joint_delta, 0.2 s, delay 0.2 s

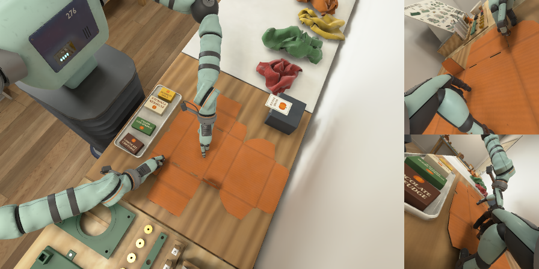R joints 43 66 -67 109 100 -25 -31, 411 -152 9, 10 23 -97, 36 90 25, 29, tips 13 11 91, 13 68 92, 5 37 62. L joints 72 36 -84 84 77 -39 26, 515 10 12, 1 -1 -100, -57 82 -1, 57, tips 12 9 103, 13 -84 105, 6 -37 62. Torso joints 292. Base. Camera 608 -256 780, -14 36 -92, 87 48 6

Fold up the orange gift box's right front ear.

R398491627514677507292496t500504497i500500499m500500499 L496490493485508498491485t504496501i503510502m500500500 B500500500
